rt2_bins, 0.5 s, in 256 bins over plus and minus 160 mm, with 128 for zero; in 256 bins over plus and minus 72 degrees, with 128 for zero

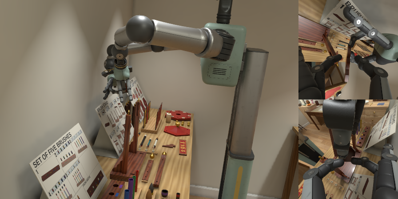R 524 -5 360, -47 73 -50, 86 50 -9, 14, tips 0 -18 129, 23 87 141, 0 13 131, -23 83 144. L 513 11 395, 3 -54 -84, 43 -75 50, 30, tips 0 25 145, 23 -103 129, 0 -23 146, -23 -99 132. Base. Camera 158 1508 743, 14 -96 -25, -98 -16 9

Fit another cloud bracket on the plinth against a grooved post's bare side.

0 128 128 128 128 128 128 254 128 128 128 128 128 128 128 128 128 128 128 128 128 128 128 128 128 128 227 128 121 128 128 128 128 128 135 129 128 129 129 128 128 128
